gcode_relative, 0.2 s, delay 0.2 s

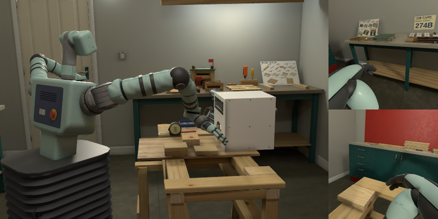R 487 -540 901, 37 -55 -75, -70 -70 16, 81, tips 13 -19 99, 17 98 99, 3 98 101. L 332 580 980, -1 62 -79, 100 1 0, 81, tips 13 31 89, 17 -110 90, 3 -111 91. Base. Camera -740 -1316 1337, 72 66 -20, 67 -74 -3

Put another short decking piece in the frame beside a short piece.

T1 G91 G1 X-3.6 Y47.1 Z-0.7 A1.2 B-1.2 C0.2 S80.6
